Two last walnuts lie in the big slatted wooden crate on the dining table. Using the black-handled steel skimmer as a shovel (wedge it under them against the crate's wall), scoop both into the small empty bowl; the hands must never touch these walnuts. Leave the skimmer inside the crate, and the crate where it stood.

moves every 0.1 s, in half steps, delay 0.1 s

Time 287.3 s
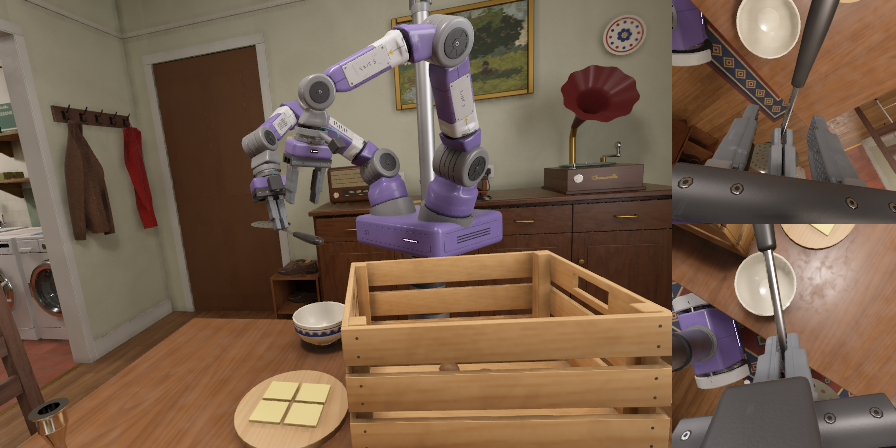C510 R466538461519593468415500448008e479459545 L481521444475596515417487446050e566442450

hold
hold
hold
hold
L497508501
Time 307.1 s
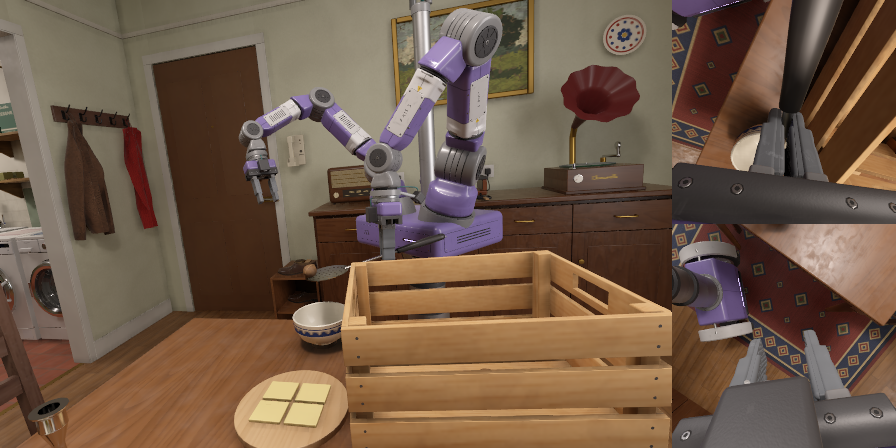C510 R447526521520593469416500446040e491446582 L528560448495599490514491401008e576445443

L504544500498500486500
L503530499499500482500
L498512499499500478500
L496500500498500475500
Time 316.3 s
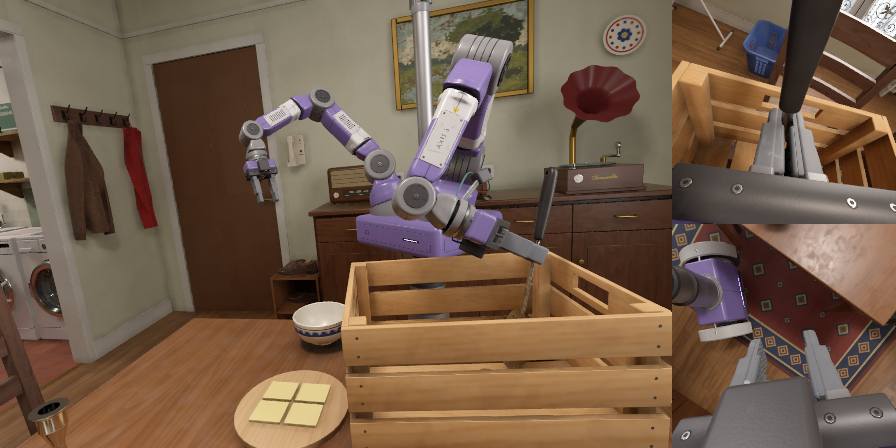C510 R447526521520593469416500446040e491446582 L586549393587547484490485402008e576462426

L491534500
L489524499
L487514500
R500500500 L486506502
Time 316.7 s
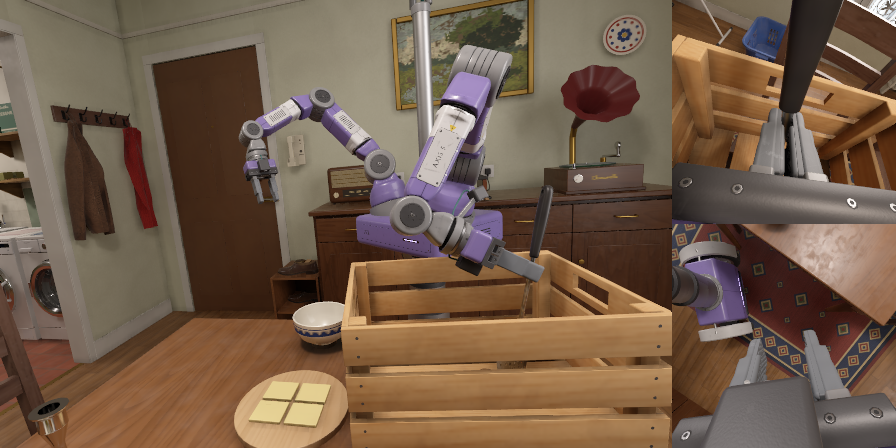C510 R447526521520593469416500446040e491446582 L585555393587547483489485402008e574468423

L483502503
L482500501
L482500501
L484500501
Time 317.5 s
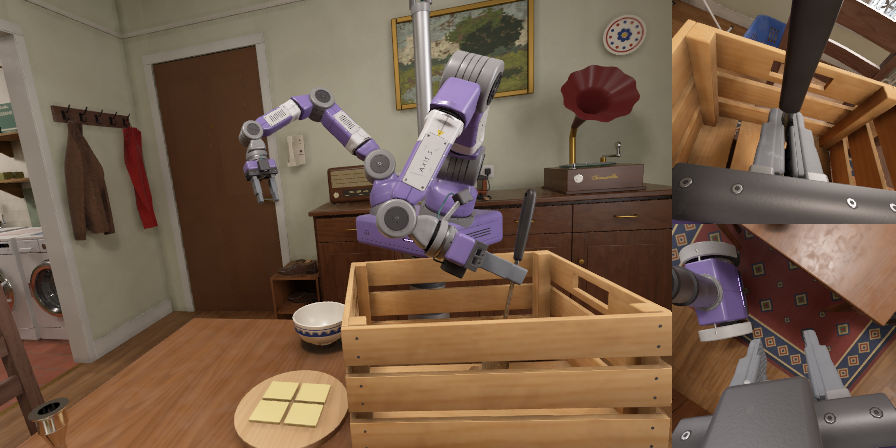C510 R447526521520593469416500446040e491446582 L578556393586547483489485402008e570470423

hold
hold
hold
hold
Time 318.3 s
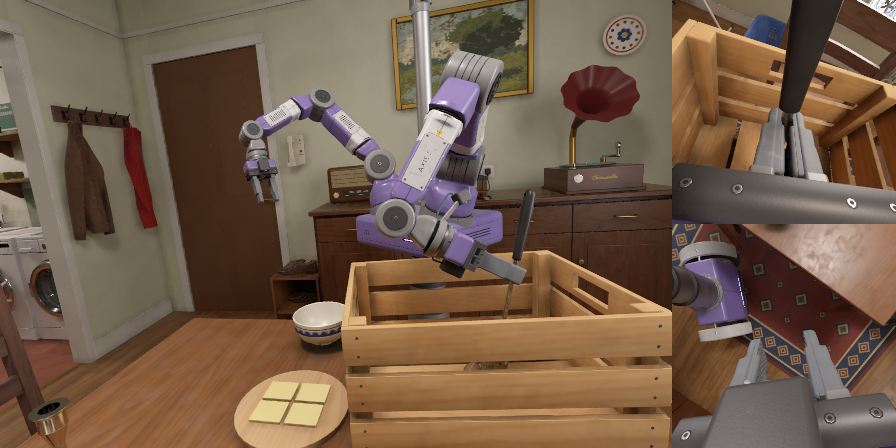C510 R447526521520593469416500446040e491446582 L578556393586547483489485402008e570470423

L497500503
L493500506
L492500507
L490500508
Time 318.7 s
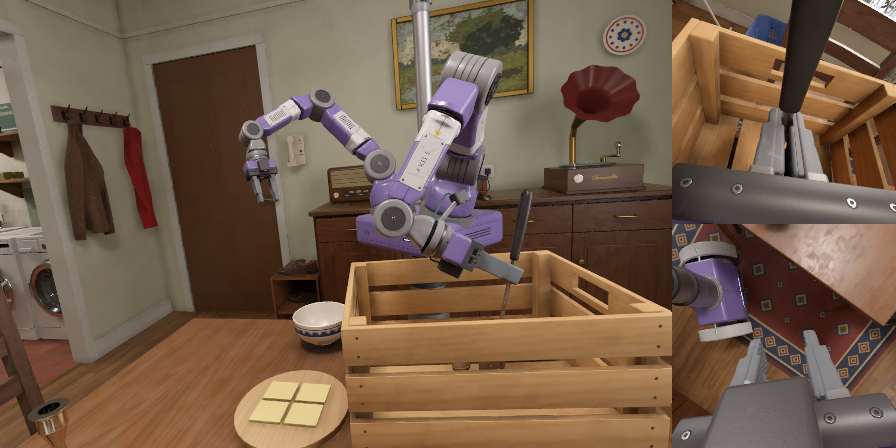C510 R447526521520593469416500446040e491446582 L577556394586548483489485402008e569470423

L490500508
L488500508
L486500507
L481498507
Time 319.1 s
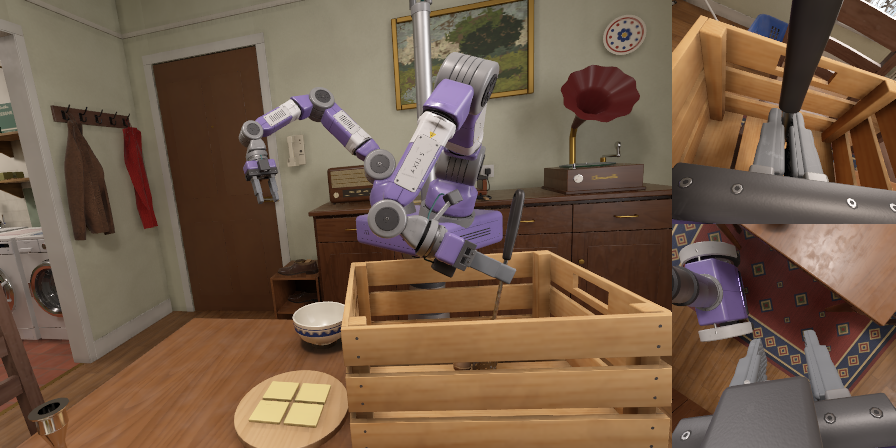C510 R447526521520593469416500446040e491446582 L574556396586547483489485402008e568470423

L476498504
L472500503
L472500503
L473500501
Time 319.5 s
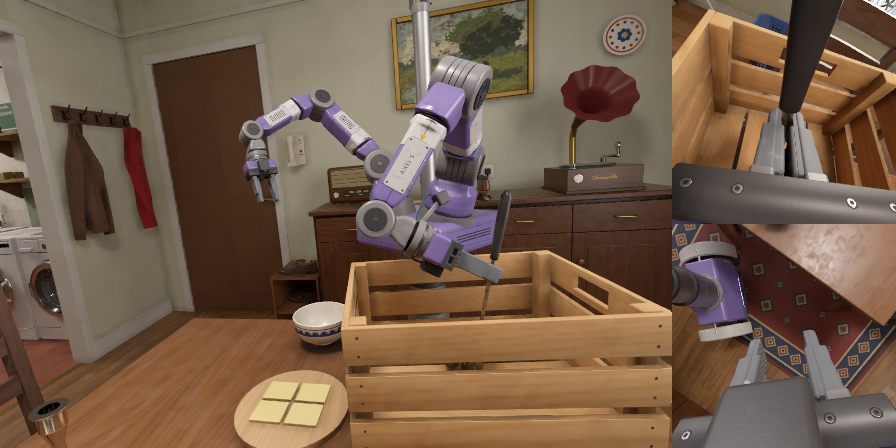C510 R447526521520593469416500446040e491446582 L570556397586547483489485402008e565471423

L472500503
L472500503
L472500503
L473500501
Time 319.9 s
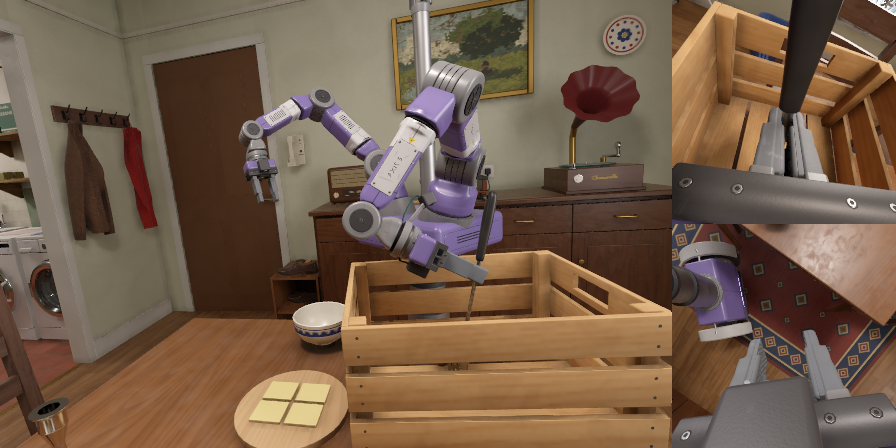C510 R447526521520593469416500446040e491446582 L564556397586547483489485402008e561473424

L473500501
L472500503
L474500504
L475498502
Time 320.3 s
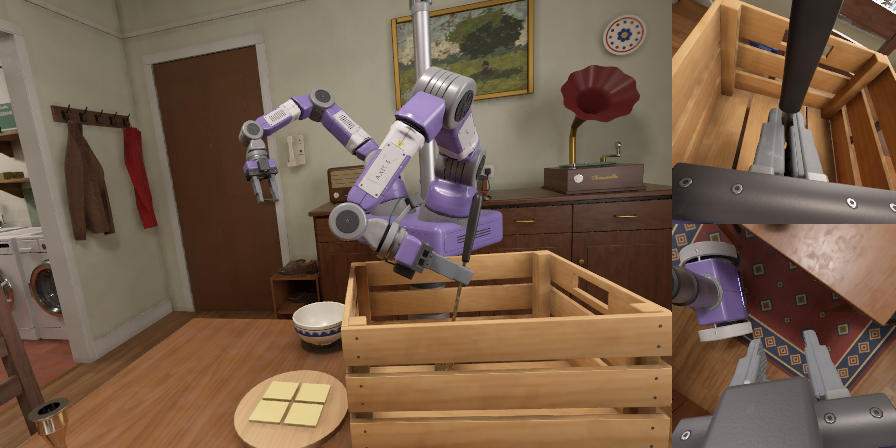C510 R447526521520593469416500446040e491446582 L557556398586547483489485402008e557475424

L473500501e489514499
L471502502501500503500
L472502503500500504500
L472504503500500509500
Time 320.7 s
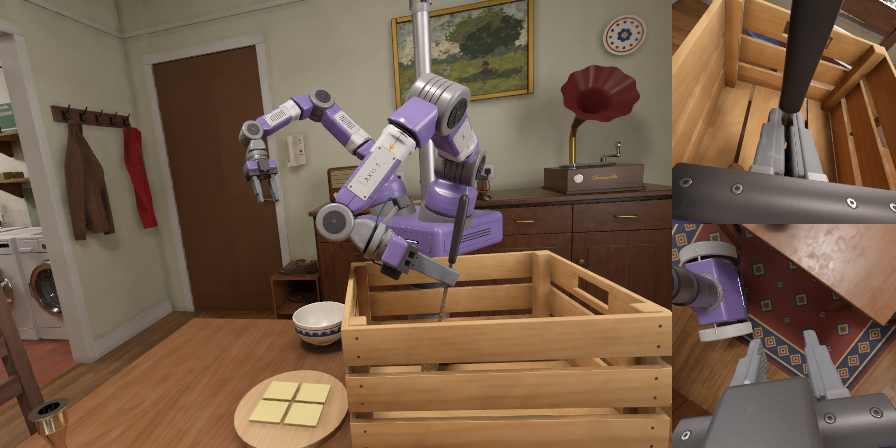C510 R447526521520593469416500446040e491447582 L551557398586549484490485402008e554478424

L475510502500500513500
L479516502502500521500
L484520501502500525500
L491516500503500523500
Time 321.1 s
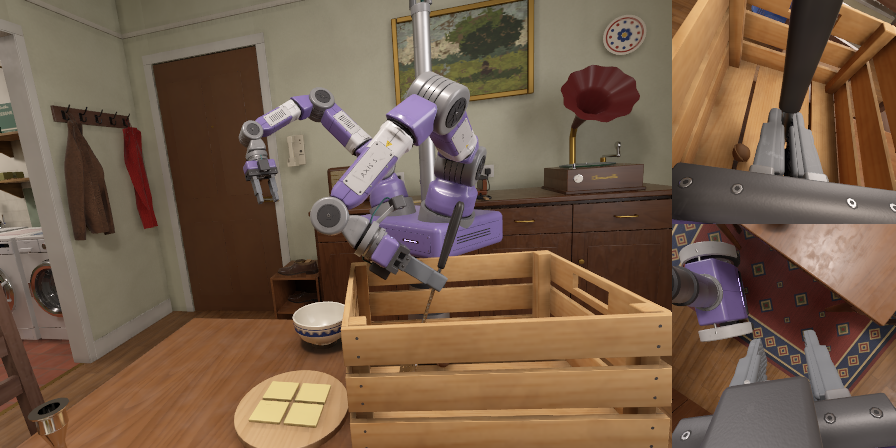C510 R447526521520593469416500446040e491446582 L546559399579559484492485402008e554477425

L494512499501500518500
L497506501500500509500
hold
L500500500
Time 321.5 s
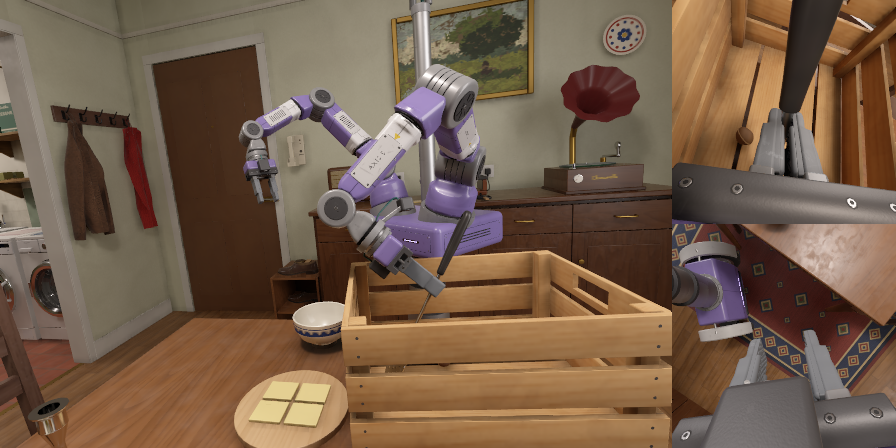C510 R447526521520593469416500446040e491447582 L545562399572567484493485401008e558475424

hold
hold
hold
hold
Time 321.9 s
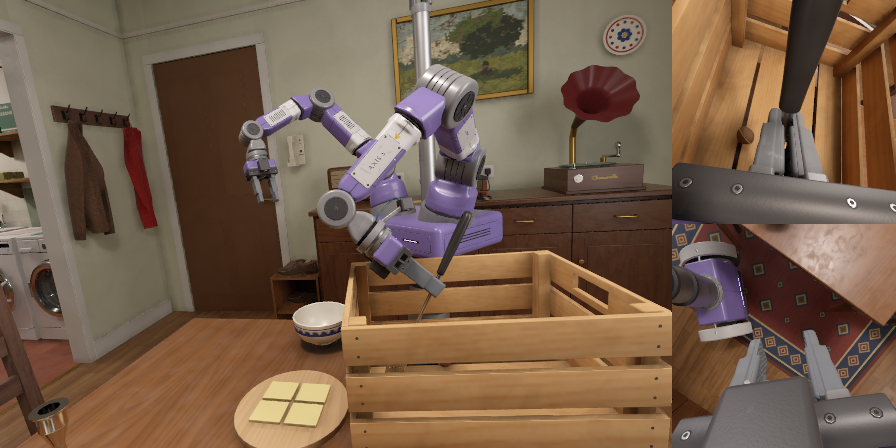C510 R447526521520593469416500446040e491447582 L545562399573567485493485401008e558475424

hold
hold
hold
hold
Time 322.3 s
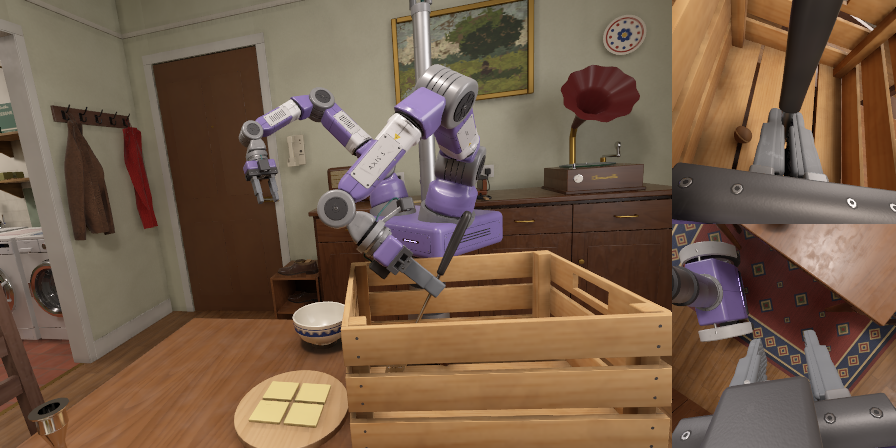C510 R447526521520593469416500446040e491447582 L545562399573567485493485401008e558475424

hold
L500490500
L503476499501500498500
L504458500503502497500
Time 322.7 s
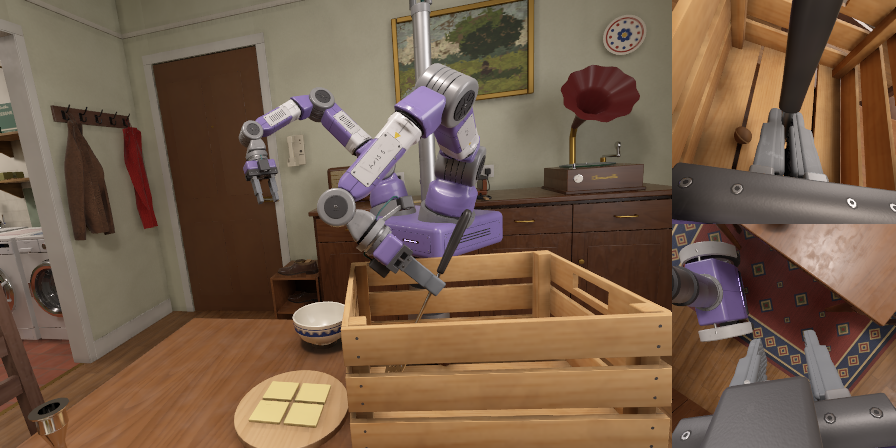C510 R447526521520593469416500446040e491447582 L545561399573567485493485401008e558474425

L509444500504502495500
L526444505505502489500
L547452513507504485500
L570462519507504479500e533472504
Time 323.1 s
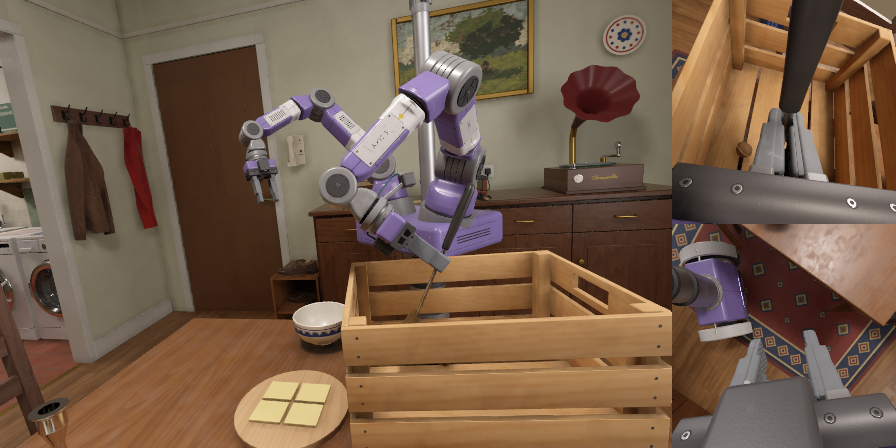C510 R447526521520593469416500446040e491446582 L549549399576563485490489401008e561468427

L586472524508504477500
L584484523507504479500
L572492520506502483500
L550500512505502489500
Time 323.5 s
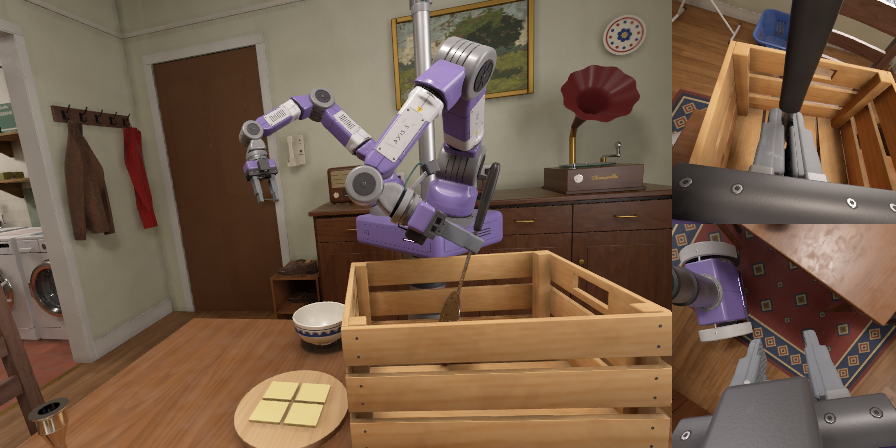C510 R447526521520593469416500446040e491446582 L567544404585552486486496401008e568462428

L529506504503500495500
L513506501
hold
hold
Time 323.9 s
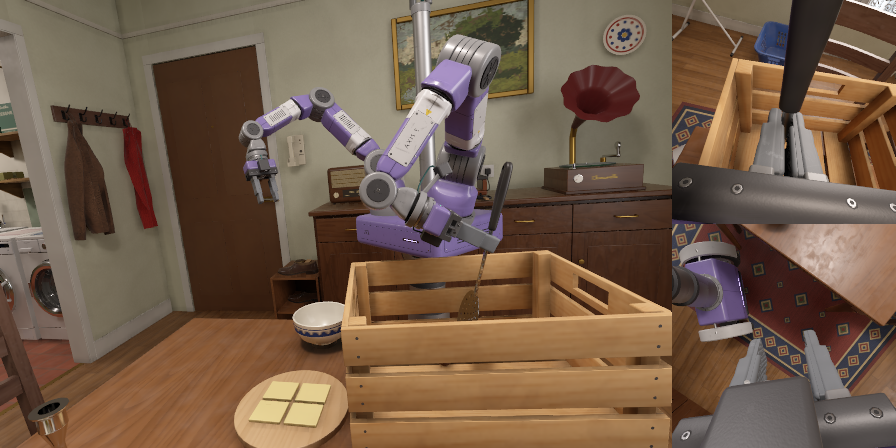C510 R447526521520593469416500446040e491446582 L572545405586548486486498401008e570461428

L500508500
L500520500
L498532499
L496538500
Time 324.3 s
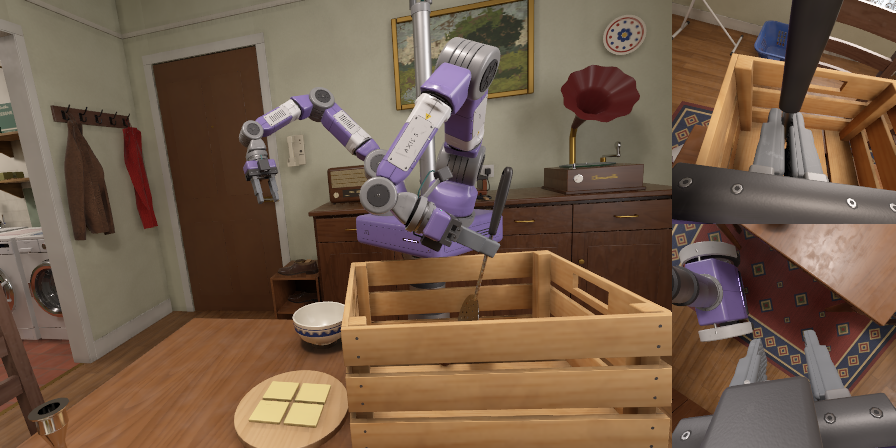C510 R447526521520593469416500446040e491446582 L572547405586549486485498401008e570463427

L493536501500502500500
L489530499
L489518499
L488510501
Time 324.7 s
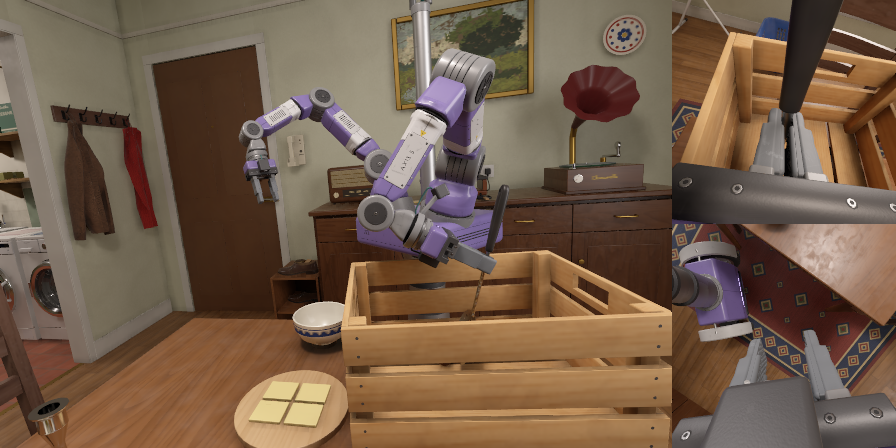C510 R447526521520593469416500446040e491446582 L571555405586548486485498401008e566468425

L488504501
L487500500
L487500500
L487500500e497508497
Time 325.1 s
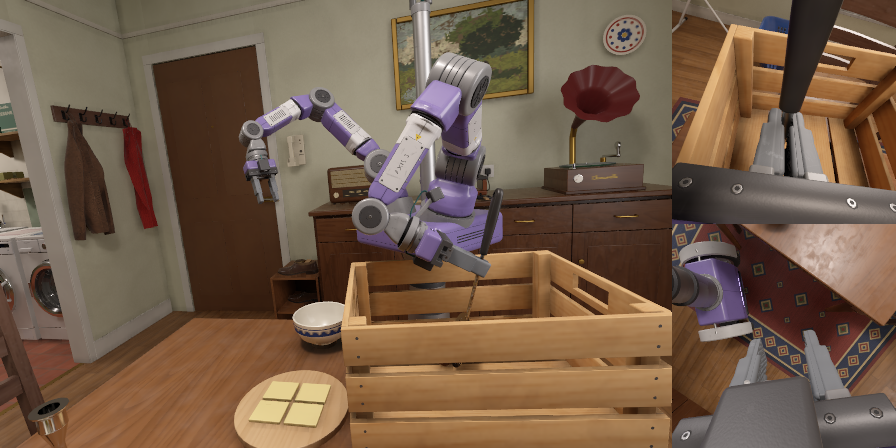C510 R447526521520593469416500446040e491446582 L568556405586548486485498401008e564470424

L488500501
L488500501
L486498502
L486498502
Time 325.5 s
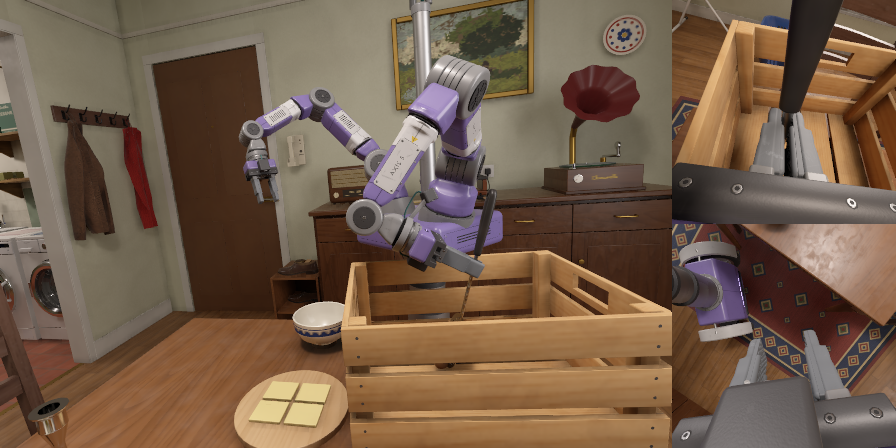C510 R447526521520593469416500446040e491446582 L565556406586548486485498401008e563471424

L486500502
L484500501
L479500502
L477500503
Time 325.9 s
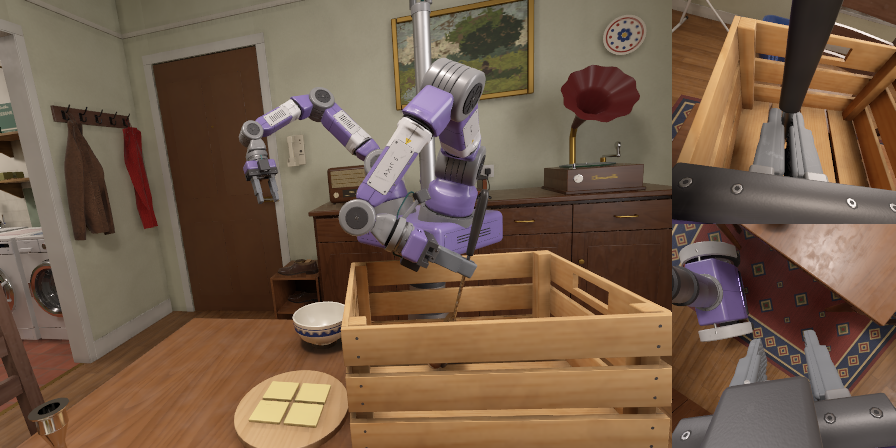C510 R447526521520593469416500446040e491446582 L562556406586548486485498401008e561472424

L478500501
L478500501
L478500501
L477498503
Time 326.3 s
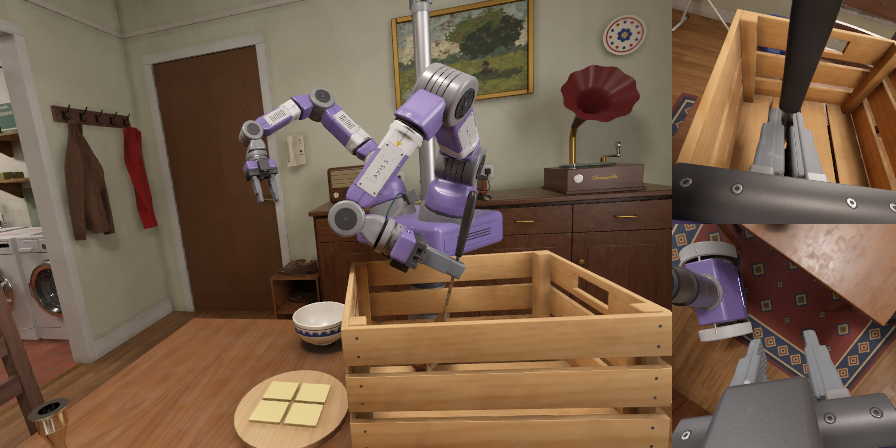C510 R447526521520593469416500446040e491446582 L557556406586548486485498401008e558474425

L477500503
L477502503501500503500
L478502501500500504500
L478504501499500506500
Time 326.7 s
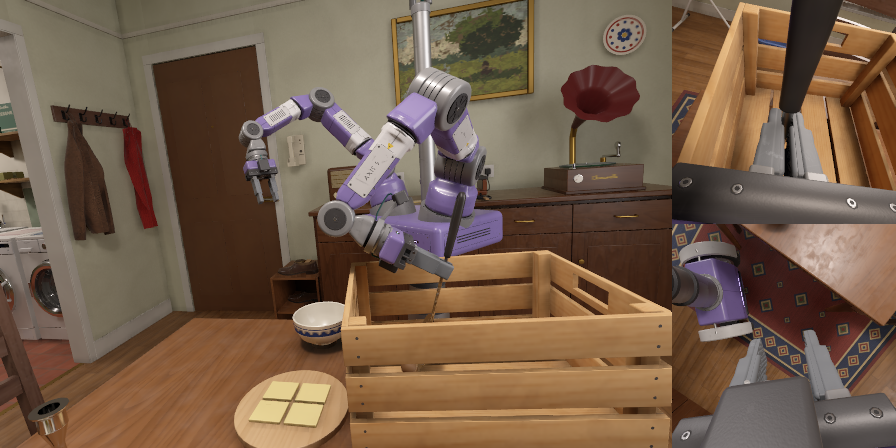C510 R447526521520593469416500446040e491446582 L552556407586550486485498401008e555476425

L479508502499500511500
L479510502502500514500
L484514501502500521500
L488518501502500525500
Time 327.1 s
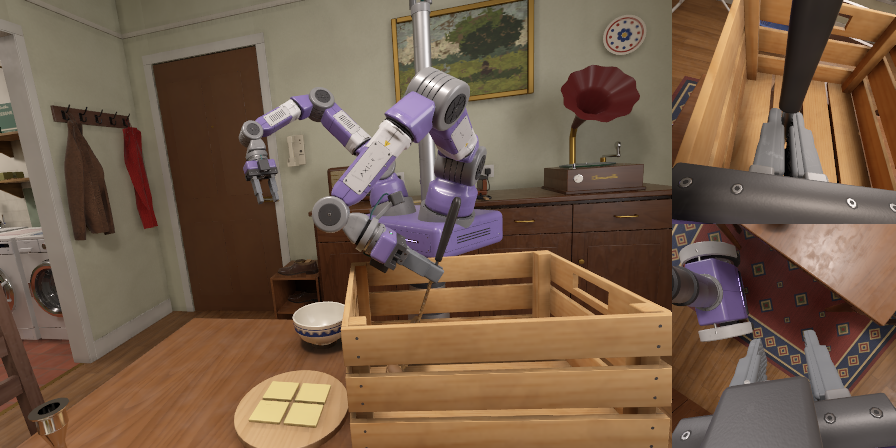C510 R447526521520593469416500446040e491446582 L547558407581557486485498401008e554475426

L493516501502500521500
L496510500502500514500
L498506499
hold
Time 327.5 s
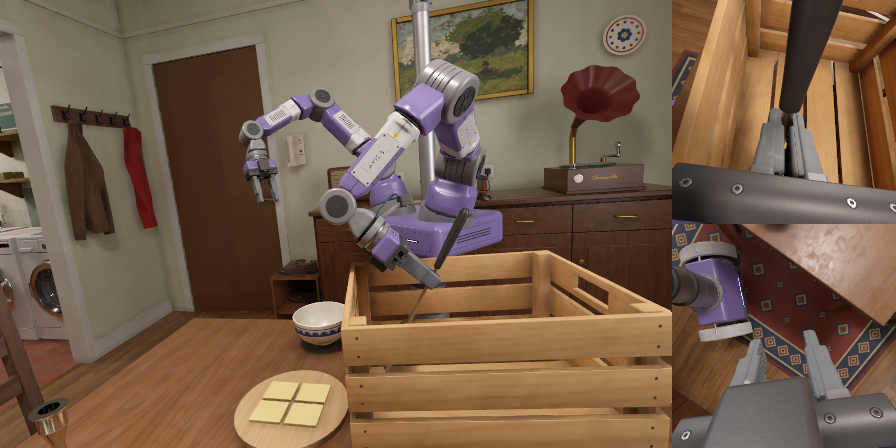C510 R447526521520593469416500446040e491446582 L546561407572568487485497401008e558473425

hold
hold
hold
hold
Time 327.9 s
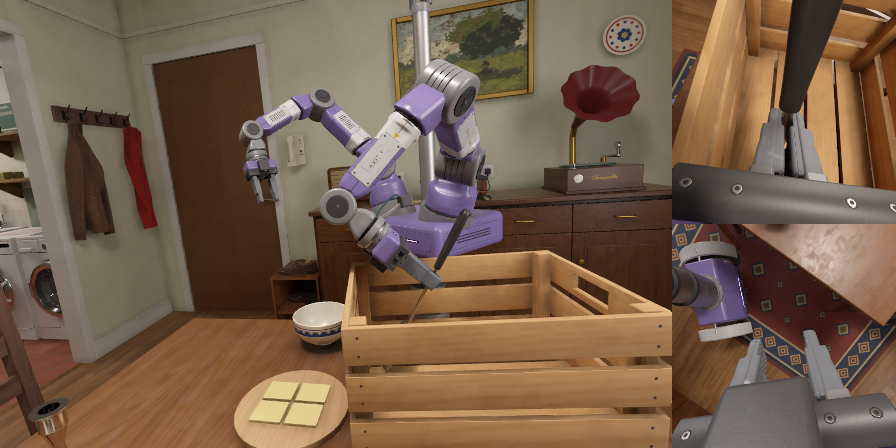C510 R447526521520593469416500446040e491446582 L546561407572568487485497401008e559473425

hold
hold
hold
hold
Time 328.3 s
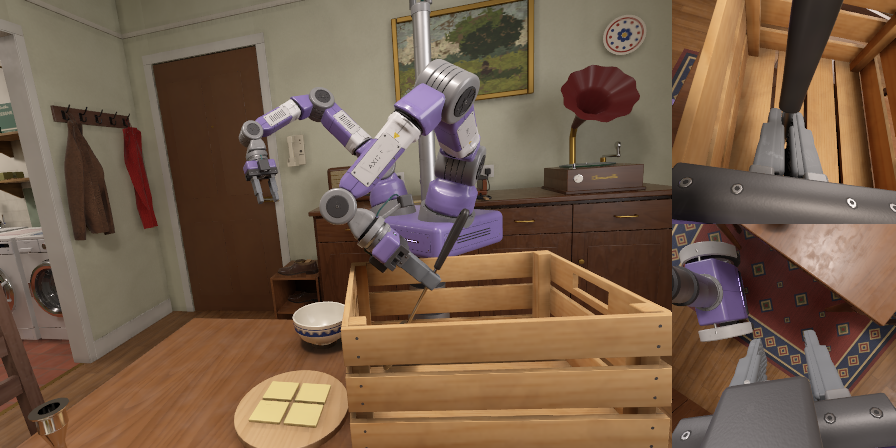C510 R447526521520593469416500446040e491446582 L546561407572568487485497401008e559473425

hold
hold
hold
hold
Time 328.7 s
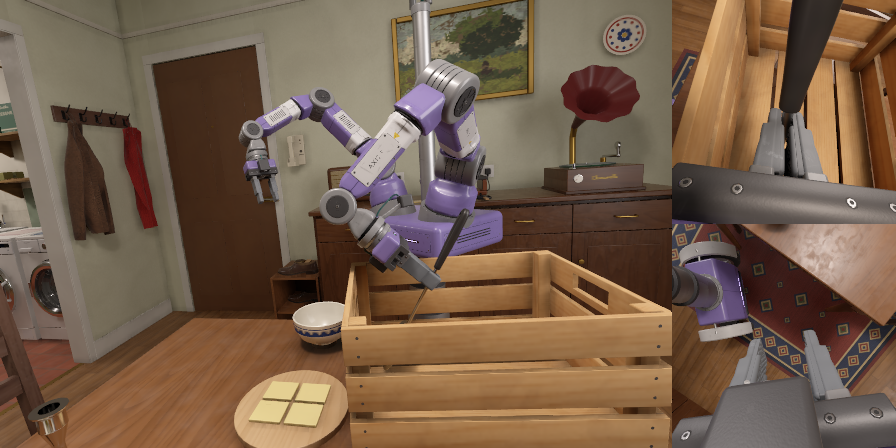C510 R447526521520593469416500446040e491446582 L546561407572568487485497401008e559473425

hold
hold
hold
hold
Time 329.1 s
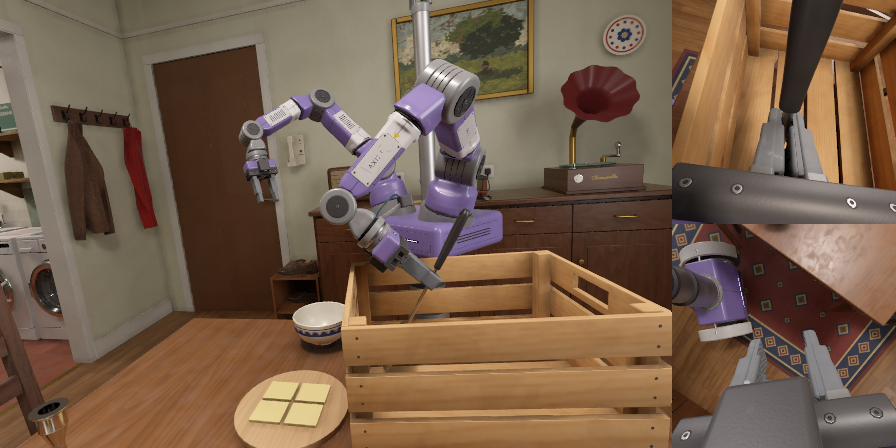C510 R447526521520593469416500446040e491446582 L546561407572568487485497401008e559473425

hold
hold
hold
hold
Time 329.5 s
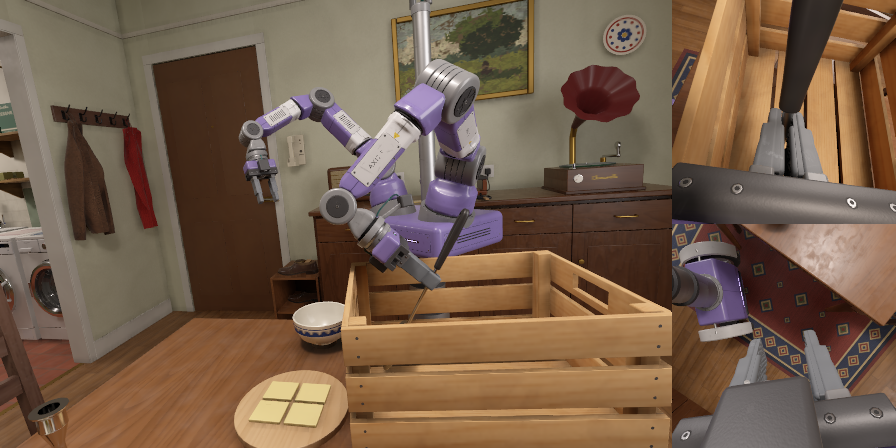C510 R447526521520593469416500446040e491446582 L546561407572568487485497401008e559473425

hold
hold
hold
hold
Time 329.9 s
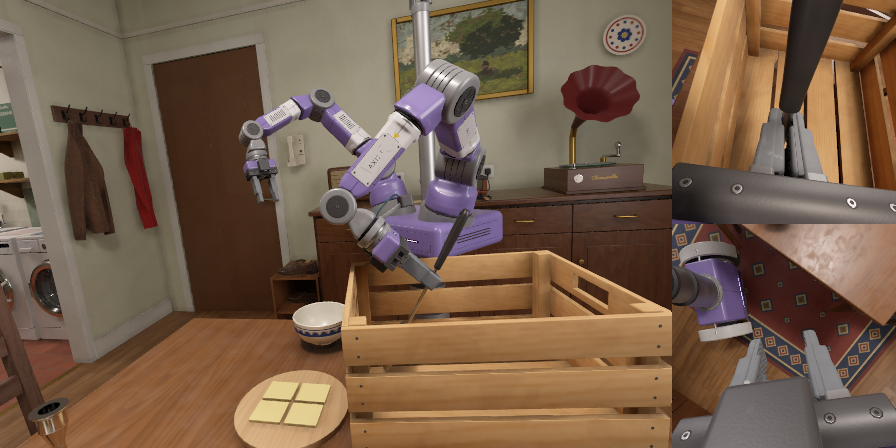C510 R447526521520593469416500446040e491446582 L546561407572568487485497401008e559473425

hold
hold
hold
hold
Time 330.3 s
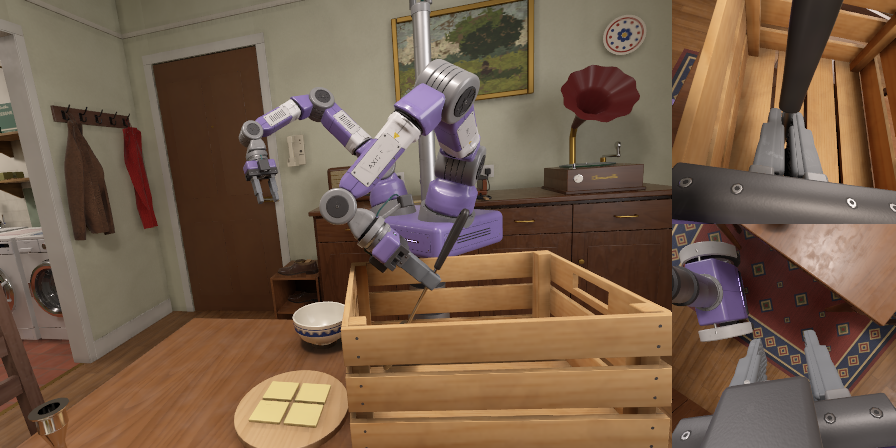C510 R447526521520593469416500446040e491446582 L546561407572568487485497401008e559473425

hold
hold
hold
hold
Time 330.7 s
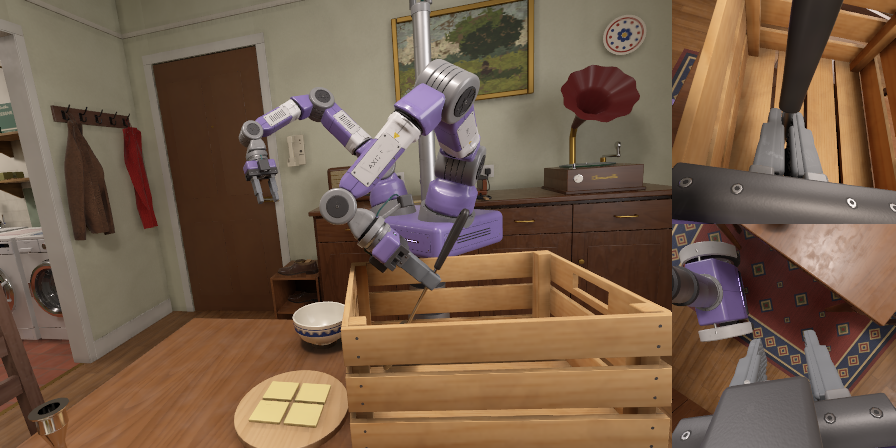C510 R447526521520593469416500446040e491446582 L546561407572568487485497401008e559473425

hold
hold
hold
hold
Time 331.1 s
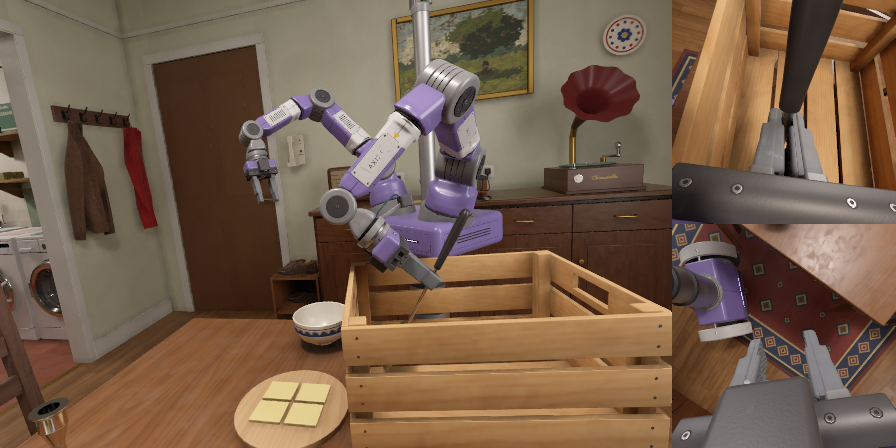C510 R447526521520593469416500446040e491446582 L546561407572568487485497401008e559473425

hold
hold
hold
hold
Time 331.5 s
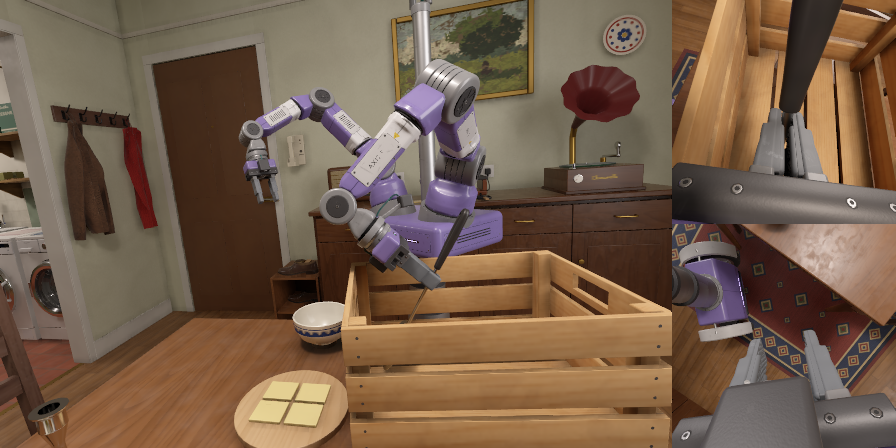C510 R447526521520593469416500446040e491446582 L546561407572568487485497401008e559473425

hold
hold
hold
hold
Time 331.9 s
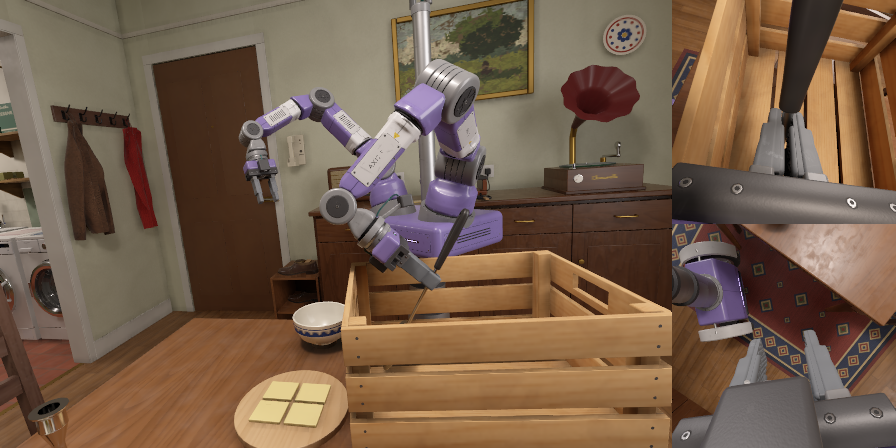C510 R447526521520593469416500446040e491446582 L546561407572568487485497401008e559473425

hold
L506500496498498504500
L515502491497498507500
L526508481497498512500e536490493
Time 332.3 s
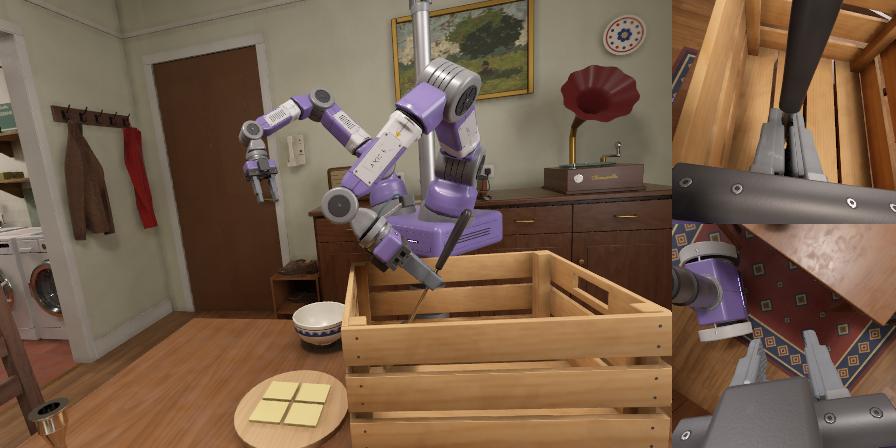C510 R447526521520593469416500446040e491446582 L546562407572568487486496401008e559472425

L537512473495496515500
L541518464495492520500
L540524457494492523500
L533532456494492528500
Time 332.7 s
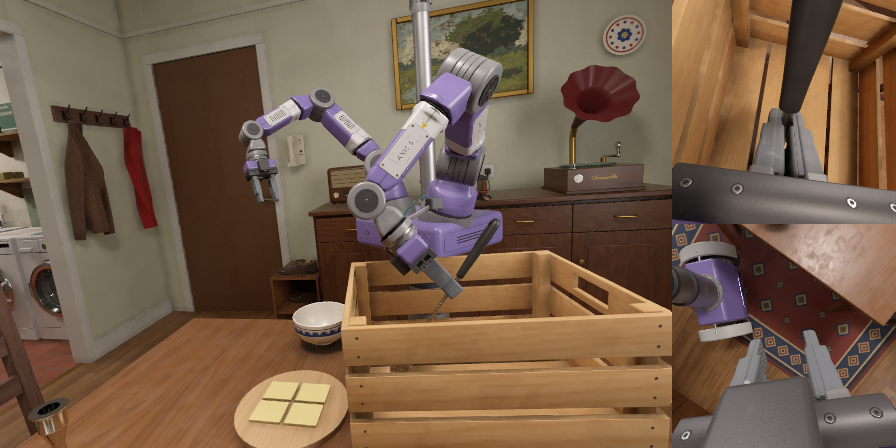C510 R447526521520593469416500446040e491446582 L554565400562577487491491401008e569469424

L525534459496494529500
L514532469497496525500
L505530480497496521500
L494524489500498515500
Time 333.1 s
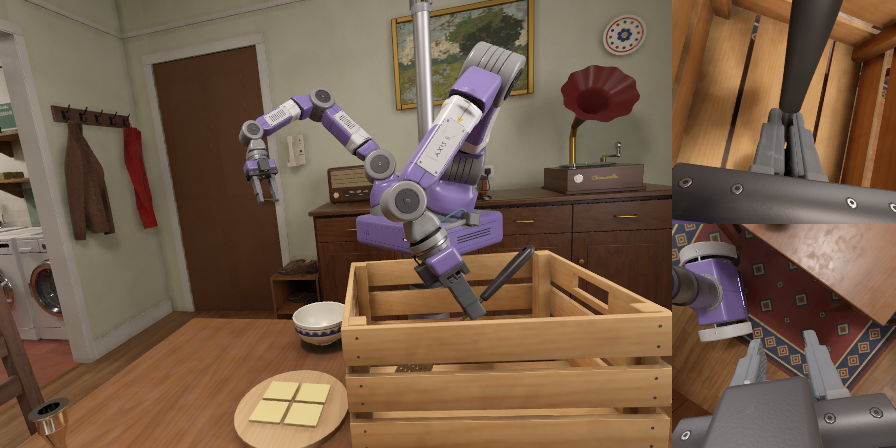C510 R447526521520593469416500446040e491446582 L559573392546588487498487401008e579468422

L488518497499500511500
L483512499498500508500
L482506501500500504500
L481502502
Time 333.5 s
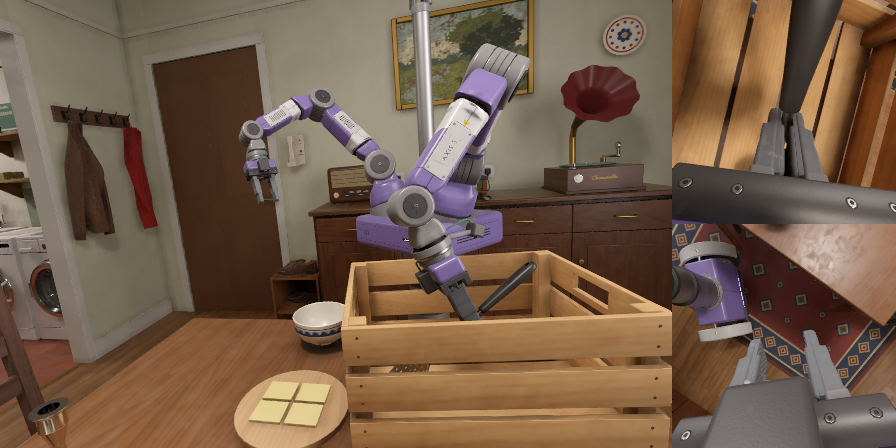C510 R447526521520593469416500446040e491446582 L556576391539591487500486401008e580469421

L481502502
L482500501
L484500501499500502500
L486502502500500504500
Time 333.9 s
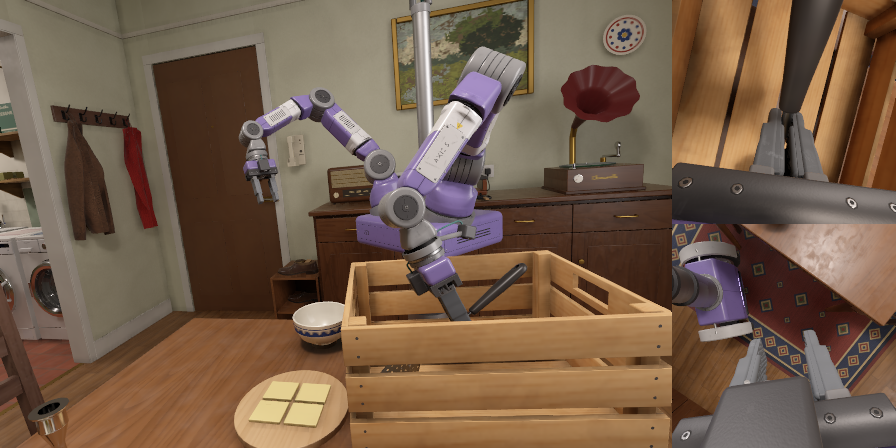C510 R447526521520593469416500446040e491446582 L552577391539591487499487401008e578470421

L488506501500500504500
L494510499501500507500
L500514500501500512500e522502495
Re497504507 L508516502501500518500
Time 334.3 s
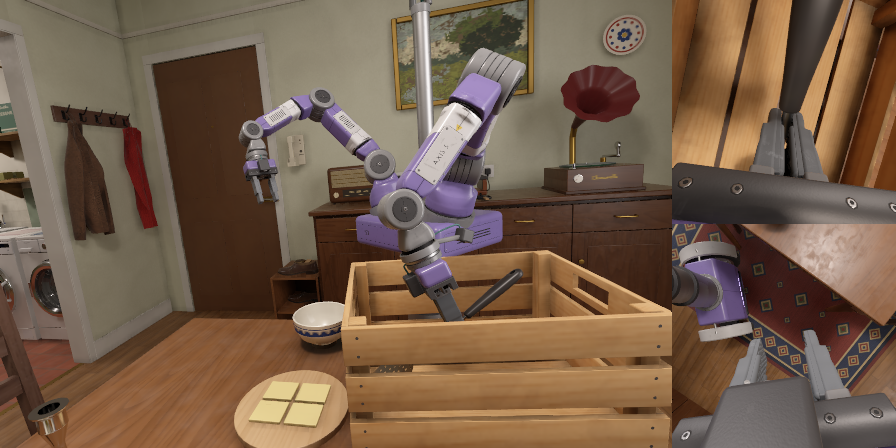C510 R447526521520593469416500446040e491446582 L550578392535593488500487401008e578471421

L513520501502500521500
L515518500503500523500
L518514499502500525500
L517510501501500522500
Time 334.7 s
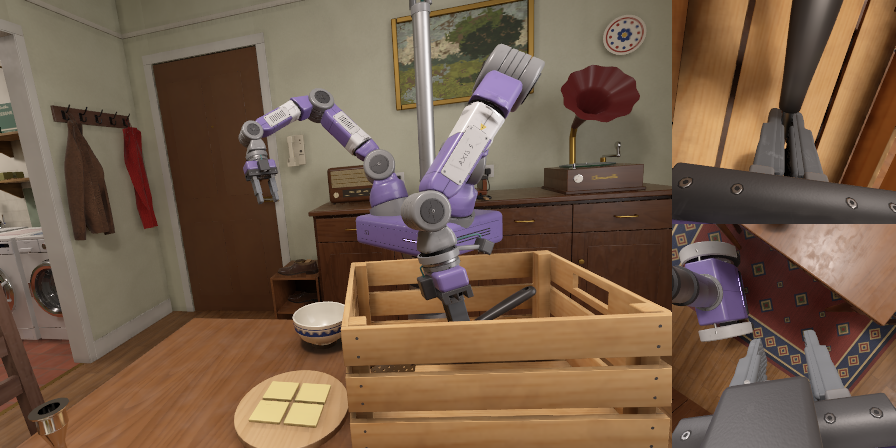C510 R447526521520593469416500446040e491447583 L553583392520597489502489401008e586470420

L515504500502500521500
L512494503502500519500
L510480502501500516500
L506464505500500513500
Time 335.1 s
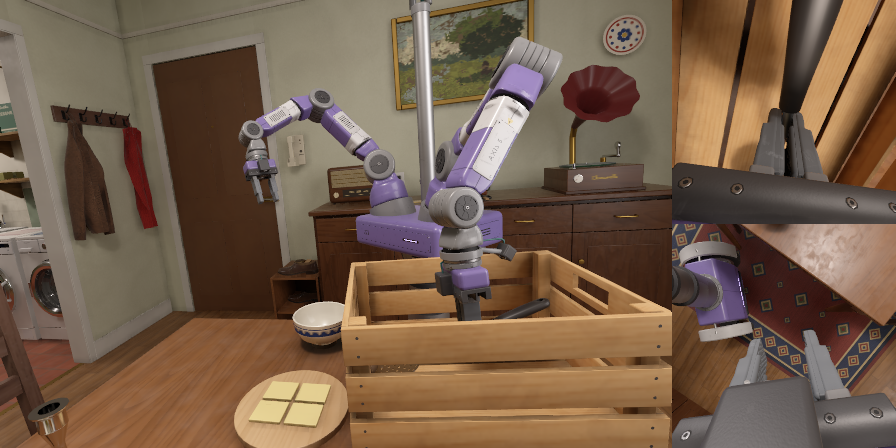C510 R447526521520593469416500446040e491447583 L556582392504599490504490401008e594468422

L506450505501500512500
L506436507500500509500
L505428509501500507500
L503432508502500505500
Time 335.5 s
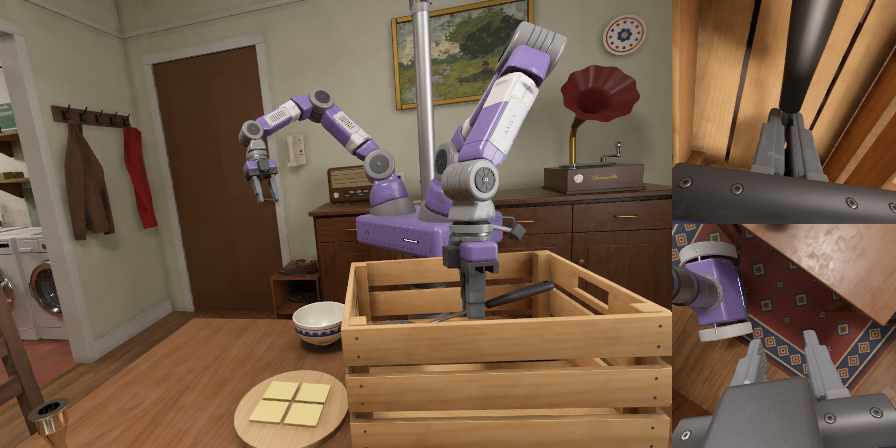C510 R447526521520593469416500446040e491447583 L558570393497599490504490401008e600459429

L502444505500500504500
L503460503501500503500
L501474503
hold
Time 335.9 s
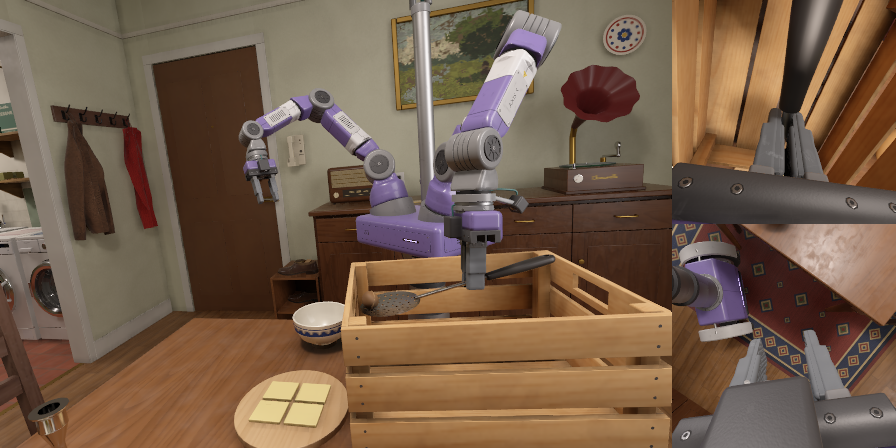C510 R447526521520593469416500446040e491447583 L558559395494599491505491400008e603451437

L500496500
L500500500499500502500
hold
hold
